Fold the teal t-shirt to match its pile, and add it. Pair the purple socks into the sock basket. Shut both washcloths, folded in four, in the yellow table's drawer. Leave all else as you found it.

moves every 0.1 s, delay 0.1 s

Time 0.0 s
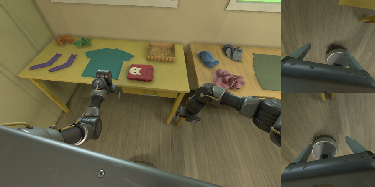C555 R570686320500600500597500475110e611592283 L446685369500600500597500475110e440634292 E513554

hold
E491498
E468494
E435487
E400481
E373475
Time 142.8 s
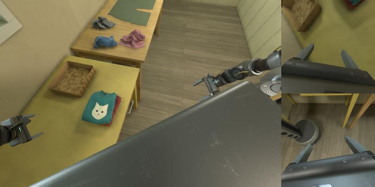C561 R595679345439579494490500599110e629566314 L368652286496587549538547420090e346574196 E474560

hold
hold
L500500500
hold
hold
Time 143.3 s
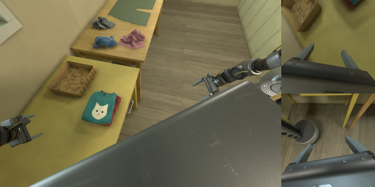C561 R595679345439579494490500599110e629566314 L368652286496587549538547420090e346574196 E474560

E504500
E524500
E555500
E585500
E600500
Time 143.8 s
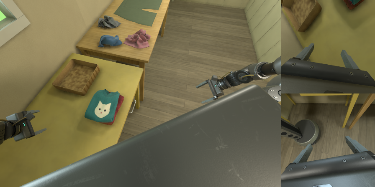C561 R603679337439579498497500600110e636566304 L373652296500587549532547418090e344574208 E479560

E592500
E564500
hold
hold
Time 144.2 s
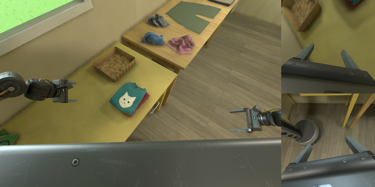C561 R637679291442579521534500594110e655566248 L407652337518587546499547412090e348574266 E500560

hold
hold
hold
hold
R491498502 L502500500499501500500
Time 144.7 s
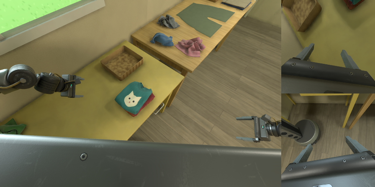C561 R640679284443579524539500592110e655566240 L412652341520587545495547412090e350574273 E503560

R481496504500501499495 L505501499498502500496
R469493507499502499500 L509502499496503499500
R461491509499503499492 L512503499495504499493
R456490510499503499500 L513502500495505499500
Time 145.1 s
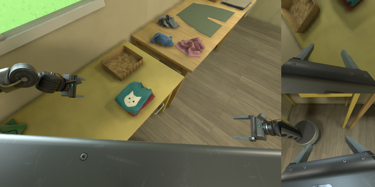C561 R633677285444579524540500592105e656564239 L414652341522588542493544411089e351574275 E503560

R456491509499503498496 L513503499495505499497
R456491510 L512503499495505499500
R456491510499502499496 L513503499494505498496
R456491510499503499500 L513502499494505499500
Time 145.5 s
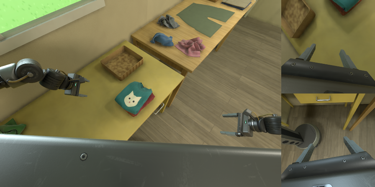C561 R615674290447581525544500590098e656562238 L420654340526590534487538408080e354576280 E503560

R456491509499503498496 L513503498494505499497
R456492509499503498500e496504518 L513503499495506499500
R456492510499503499496 L513503499494506499496
R456492510500503499500 L513503498494506499500
